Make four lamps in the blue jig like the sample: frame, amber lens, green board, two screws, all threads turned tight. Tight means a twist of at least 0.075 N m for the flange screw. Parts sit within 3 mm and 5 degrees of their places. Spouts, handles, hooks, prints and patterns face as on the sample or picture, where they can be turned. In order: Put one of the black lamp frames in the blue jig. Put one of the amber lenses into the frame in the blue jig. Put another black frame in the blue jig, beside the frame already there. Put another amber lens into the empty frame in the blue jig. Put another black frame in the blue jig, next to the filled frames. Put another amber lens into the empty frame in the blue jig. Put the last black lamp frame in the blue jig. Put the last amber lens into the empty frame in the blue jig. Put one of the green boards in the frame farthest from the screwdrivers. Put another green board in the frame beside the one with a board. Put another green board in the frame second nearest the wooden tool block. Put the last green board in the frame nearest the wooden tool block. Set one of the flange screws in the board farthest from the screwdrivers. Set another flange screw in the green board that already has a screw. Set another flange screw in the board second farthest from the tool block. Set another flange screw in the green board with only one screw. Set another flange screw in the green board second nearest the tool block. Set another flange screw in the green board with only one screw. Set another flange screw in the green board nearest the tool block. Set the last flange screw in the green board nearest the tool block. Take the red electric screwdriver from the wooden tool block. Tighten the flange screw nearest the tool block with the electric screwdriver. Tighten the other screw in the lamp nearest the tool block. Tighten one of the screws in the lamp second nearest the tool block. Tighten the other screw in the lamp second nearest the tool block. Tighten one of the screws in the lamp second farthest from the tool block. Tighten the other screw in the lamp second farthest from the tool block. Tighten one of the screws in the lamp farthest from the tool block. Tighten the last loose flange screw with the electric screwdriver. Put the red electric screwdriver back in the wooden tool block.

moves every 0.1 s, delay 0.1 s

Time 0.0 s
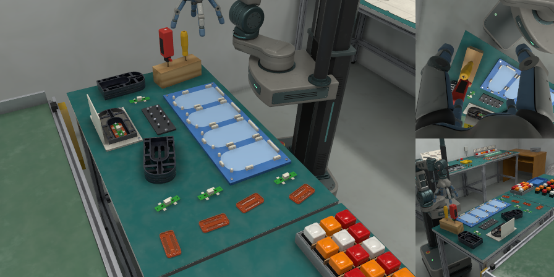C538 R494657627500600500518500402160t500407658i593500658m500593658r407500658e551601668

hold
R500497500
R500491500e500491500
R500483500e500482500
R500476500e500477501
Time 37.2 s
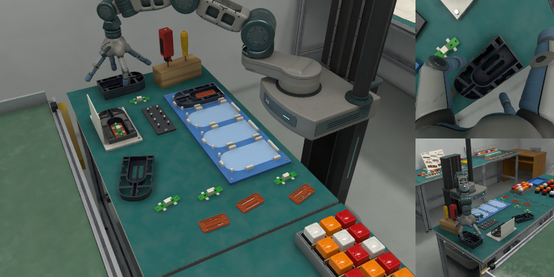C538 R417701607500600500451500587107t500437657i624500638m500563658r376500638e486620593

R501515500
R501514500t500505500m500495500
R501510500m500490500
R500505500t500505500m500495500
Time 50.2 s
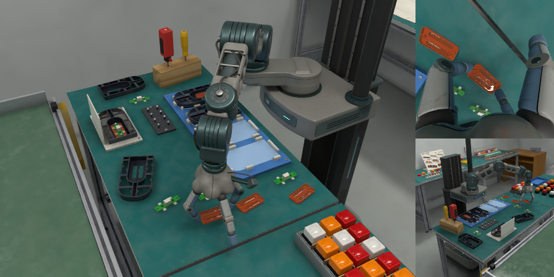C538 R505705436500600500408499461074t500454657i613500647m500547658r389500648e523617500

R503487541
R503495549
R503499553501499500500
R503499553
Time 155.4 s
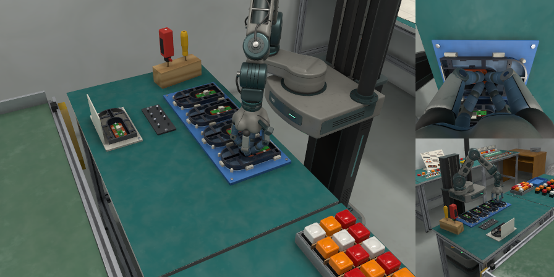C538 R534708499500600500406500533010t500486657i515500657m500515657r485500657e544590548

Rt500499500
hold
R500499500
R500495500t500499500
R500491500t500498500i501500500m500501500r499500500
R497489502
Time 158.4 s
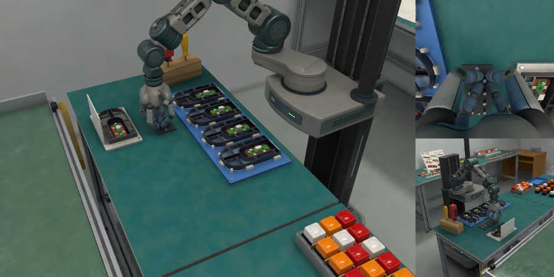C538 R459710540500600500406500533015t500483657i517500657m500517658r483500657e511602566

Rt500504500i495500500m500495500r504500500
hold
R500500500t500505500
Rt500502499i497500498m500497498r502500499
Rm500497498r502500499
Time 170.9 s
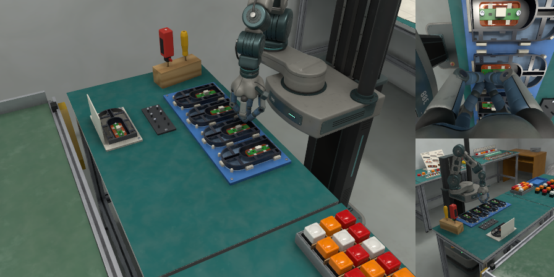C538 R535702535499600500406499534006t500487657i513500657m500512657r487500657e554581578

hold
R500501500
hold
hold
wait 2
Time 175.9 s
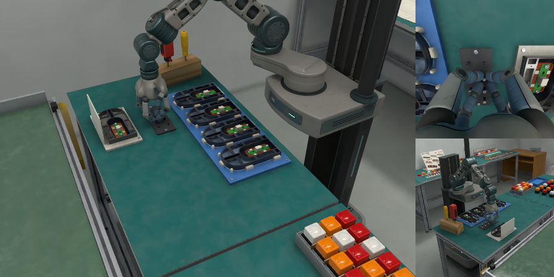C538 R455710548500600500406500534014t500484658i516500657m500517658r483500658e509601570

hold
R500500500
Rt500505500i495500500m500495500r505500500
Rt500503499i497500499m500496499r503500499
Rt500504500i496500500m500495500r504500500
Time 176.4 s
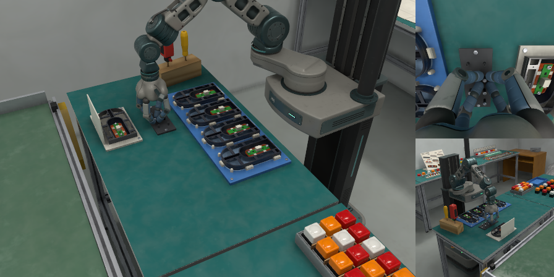C538 R455710548500600500406500534013t500484658i516500657m500516658r484500658e509602570

Rt500502499i497500499m500497499r503500499
Rr503500499
Rt500502499m500497498
hold
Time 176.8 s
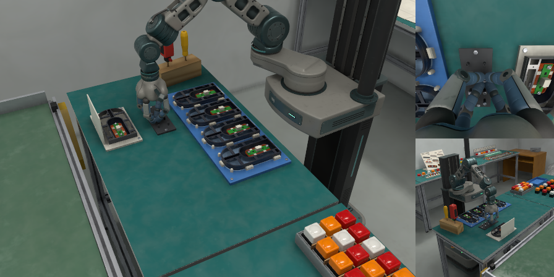C538 R455710548500600500406500534007t500487657i513500657m500513658r487500657e509602570

hold
R500496500
R500492500
R501484500
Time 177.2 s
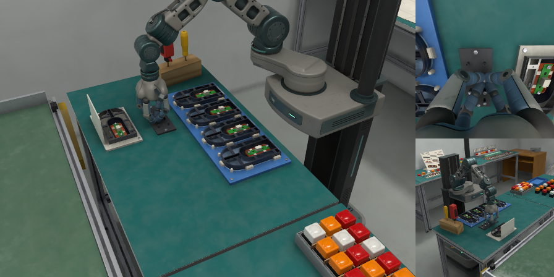C538 R455710548500600500406500534006t500487657i513500657m500513657r487500657e509601570

R503479499
R508482497
R515489495
R526495493e517493502
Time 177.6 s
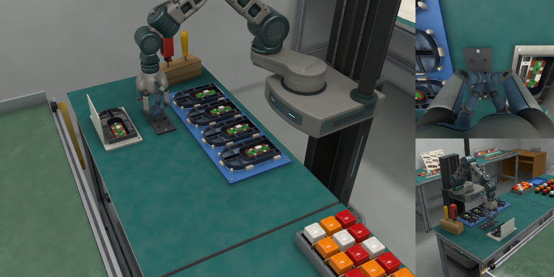C538 R457702547500600500406500534006t500487657i513500657m500513657r487500657e513597571

R535498490
R543499488
R547500486
R549501485
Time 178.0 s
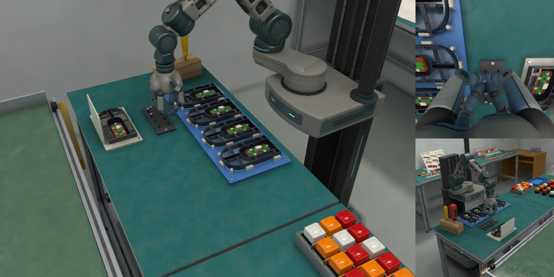C538 R471701543500600500406500534006t500487657i513500657m500513657r487500657e522593571

R549500486
R549500485
R549500485
R548500485
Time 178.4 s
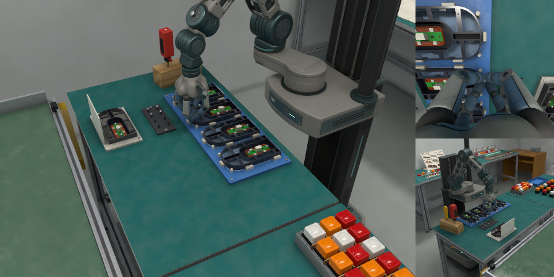C538 R492701536499600500406499534006t500487657i513500657m500513657r487500657e533587571

R547500486
R543500487
R538500489
R528500492
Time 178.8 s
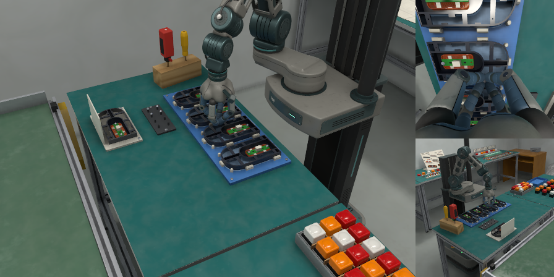C538 R512701530499600500406499534006t500487657i513500657m500513657r487500657e542584570

R518501495
R508503497
R503505499e501504498
hold
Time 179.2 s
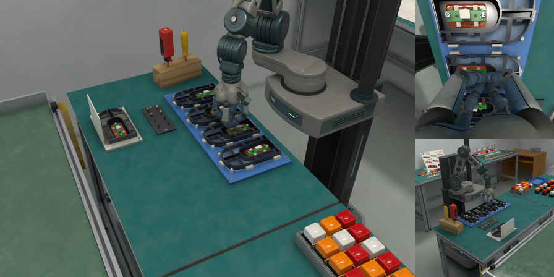C538 R520702528500600500406500534006t500487657i513500657m500513657r487500657e545583570

hold
hold
hold
Ri497500498m500498499
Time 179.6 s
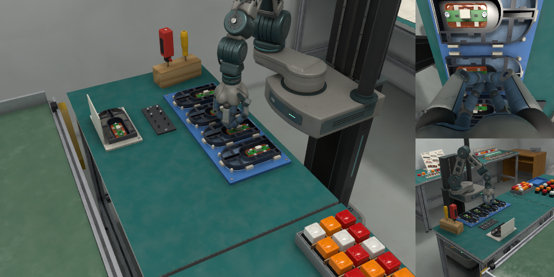C538 R520703528500600500406500534006t500487657i513500657m500513657r487500657e545584569

hold
hold
R500502500
R500504500
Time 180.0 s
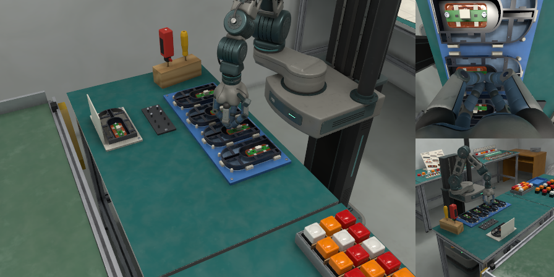C538 R520703528500600500406500534006t500487657i512500657m500513657r487500657e545584570

R500509501
R500512501
R499510500
R500506500
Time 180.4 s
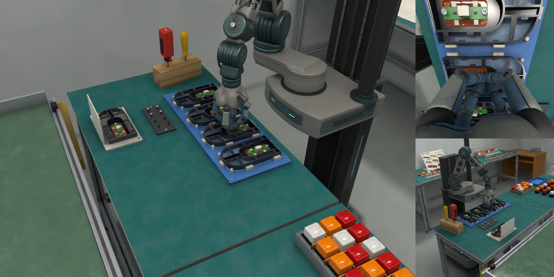C538 R520706528500600500406500534006t500487657i512500657m500513657r487500657e544585567

R500502500
hold
hold
Ri499500500m500499500r501500500
Rt500499500i499500500m500499500r499500500
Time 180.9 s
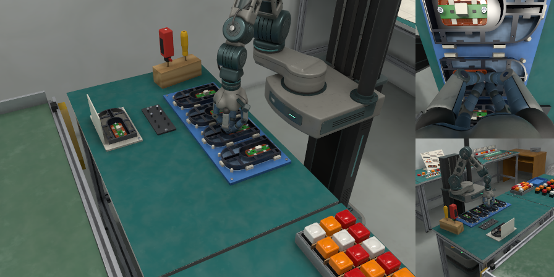C538 R520708528500600500406500534006t500487657i512500657m500513657r487500657e543586566

Rt500498500i502500500m500502500r498500500
Rt500498500i502500500m500502500r498500500
Rt500498500
hold
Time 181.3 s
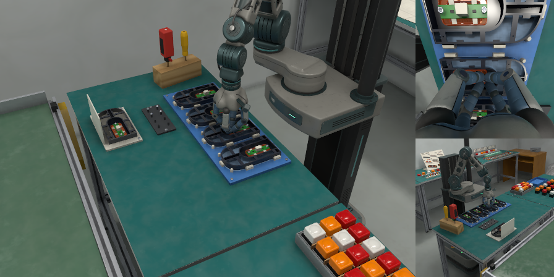C538 R520708528500600500406500534009t500486657i514500657m500514657r485500657e543586566

Ri501500500
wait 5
R500496500
R499491500t500498500i502500501m500502500r498500500
R497486501
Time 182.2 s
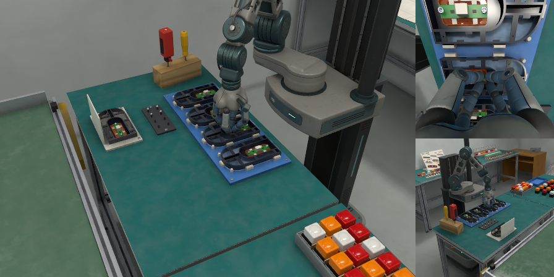C538 R520707528500600500406500534012t500485657i515500657m500515658r485500658e543585567

R493485504t500499500
R484489508i501500500
R475495513
R465499518
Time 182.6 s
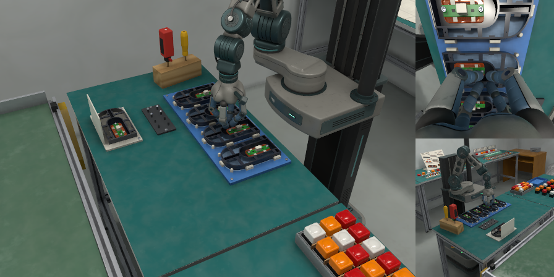C538 R517701530500600499406500534015t500483657i517500658m500517658r483500658e544584571

R458500522
R454501524
R453500524
R452500524
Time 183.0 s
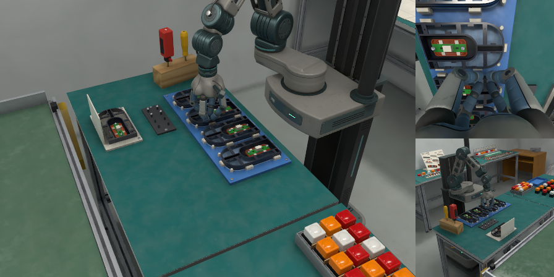C538 R500701539500600500406501534015t500483657i517500658m500517658r483500658e538585573

R453500524
R453500524
R453500524e477514507
R455501523
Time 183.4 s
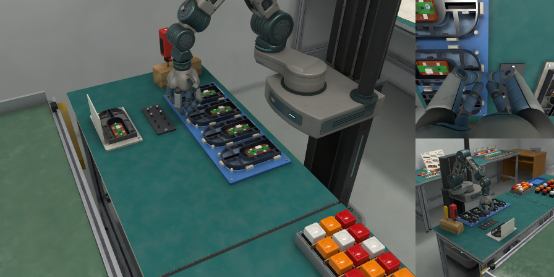C538 R480701549501600499406501534015t500483657i517500658m500517658r483500658e528589575

R460502521
R469507515
R478513510
R488517506
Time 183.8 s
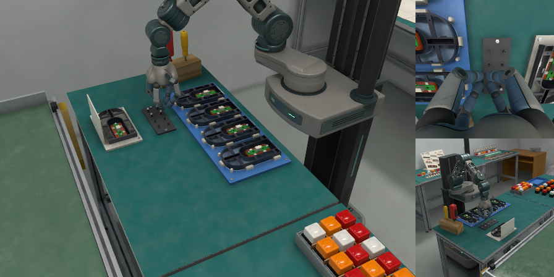C538 R463703558501600499406501534015t500483657i517500658m500517658r483500658e518595578

R495518503
R499513500
R500508500
hold
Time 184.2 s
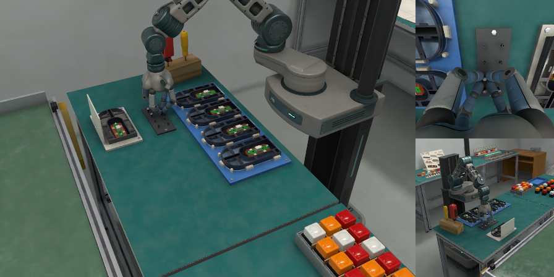C538 R459710560500600500406501534015t500483657i517500658m500517658r483500658e513599577

hold
hold
Rt500505500i495500500m500495500r505500500
hold
Rt500501499i499500499m500498499r501500499
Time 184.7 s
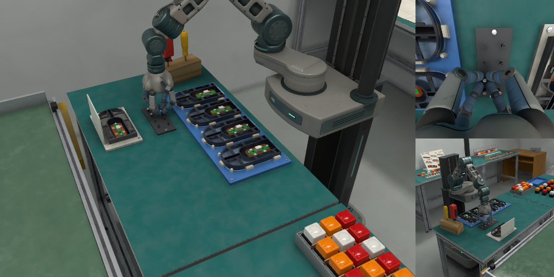C538 R460710560500600500406500534013t500484658i517500658m500517658r483500658e513599577

Rt500502499i496500498m500496498r504500498
hold
hold
hold
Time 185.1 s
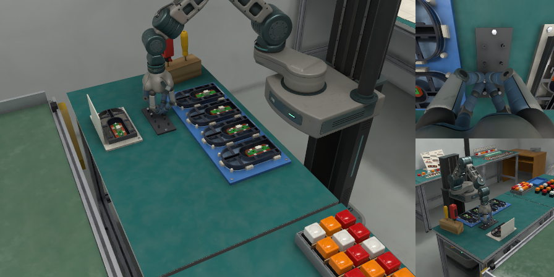C538 R460710560500600500406500534007t500487657i513500657m500513657r487500657e513599577

hold
R501496499
R501492499
R501484500
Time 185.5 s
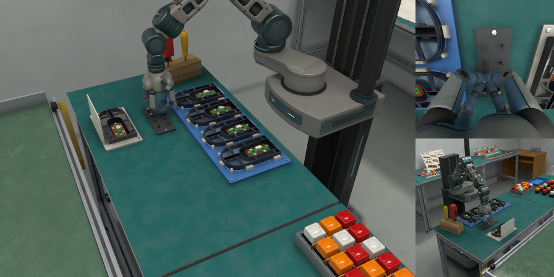C538 R460709560500600500406500534007t500487657i513500657m500513657r487500657e513599577

R502479500
R508482500
R517489499
R528495498
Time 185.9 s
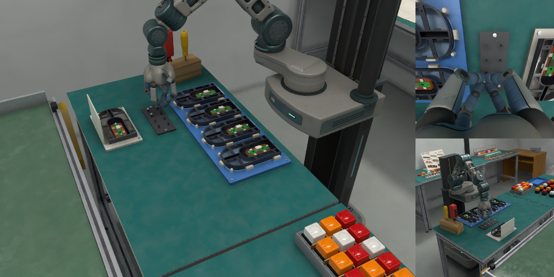C538 R462702560500600500406500534006t500487657i513500657m500513657r487500657e517595578

R538498497
R545499496
R550500497
R551500497e532489507
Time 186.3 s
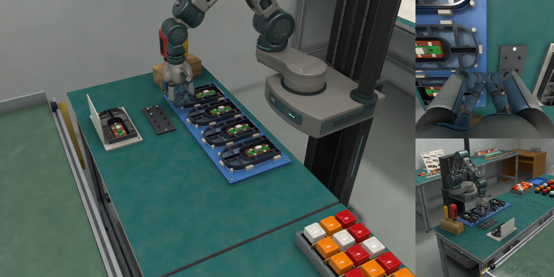C538 R479701558499600500406500534006t500487657i513500657m500513657r487500657e527589580

R550500497e534490509
R547500497
R540500497
R529501497
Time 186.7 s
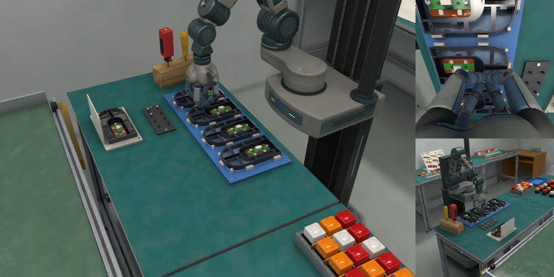C538 R500701557499600500406499534006t500487657i513500657m500513657r487500657e542585583

R519501498
R509503499
R503504500
hold
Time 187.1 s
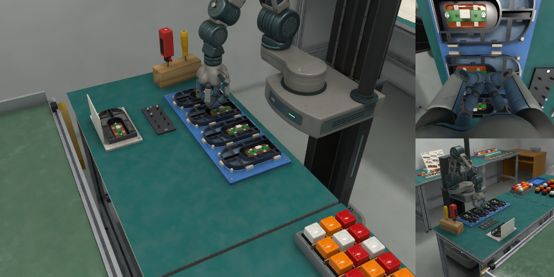C538 R507702556500600500406500534006t500487657i513500657m500513657r487500657e546583584

R500501500
hold
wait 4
R500502500
R500505501
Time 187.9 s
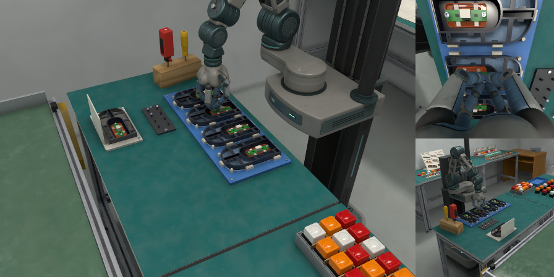C538 R507703556500600500406500534006t500487657i513500657m500513657r487500657e546583583

R500509501
R500511500
R500509500
R500506500
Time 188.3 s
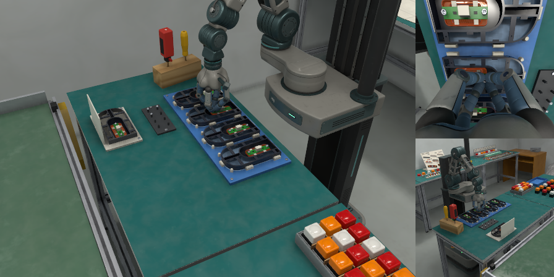C538 R507706556500600500406500534006t500487657i513500657m500513657r487500657e544584582

R500503500
hold
hold
R500500500
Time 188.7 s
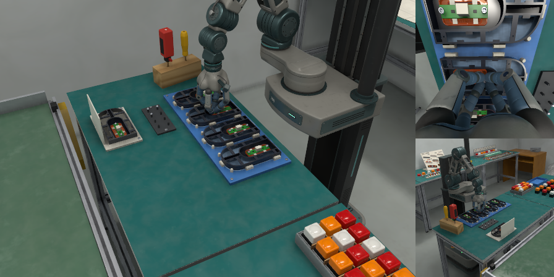C538 R507707556500600500406500534006t500487657i513500657m500513657r487500657e543585581

hold
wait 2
Ri499500500m500499500r501500500
Rt500501500i499500500m500499500r501500500
Rt500498500i502500500m500502500r498500500
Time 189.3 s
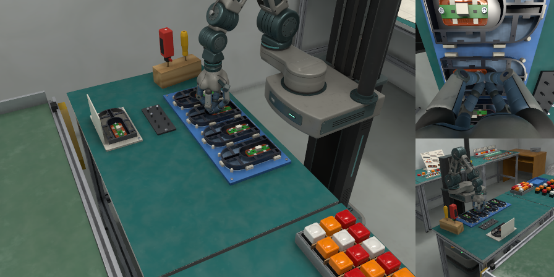C538 R507707556500600500406500534007t500487657i513500657m500513657r487500657e543585581

hold
hold
hold
hold
